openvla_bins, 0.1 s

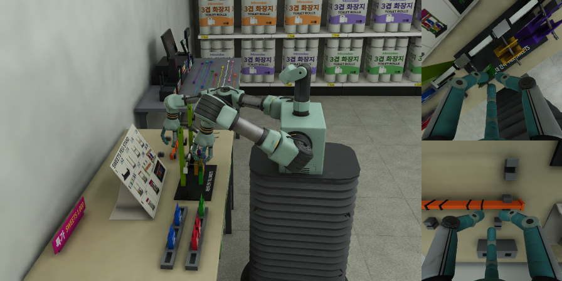R -213 13 2226, -7 89 45, -59 33 -74, 32, tips 0 -24 147, 20 12 147, -21 12 146. L -41 81 1861, -14 81 56, 23 -53 82, 16, tips 0 16 147, 14 -8 147, -13 -8 146. Base. Camera 1052, -3 -90 -44

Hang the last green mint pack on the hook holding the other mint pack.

128 128 128 128 128 128 58 128 128 128 128 128 128 128 128 128 129 128 127 123 128 141 28 128 128 128 128 128 128 128 128 128 128 128 128
